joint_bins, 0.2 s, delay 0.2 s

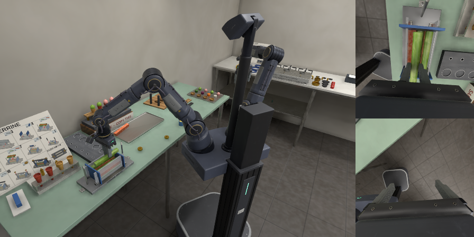R joints 7 5 -11 88 -18 81 -16, 386 -406 315, 0 0 -100, 0 -100 0, 110. L joints 74 19 -1 87 -4 56 45, 172 649 130, 1 -2 -100, 88 48 0, 20. Torso joints 581. Base. Camera -797 742 888, 77 -40 -50, -44 -90 3

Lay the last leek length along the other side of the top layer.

128 128 128 128 128 128 128 255 129 130 128 127 128 126 127 0 128 128 128 128
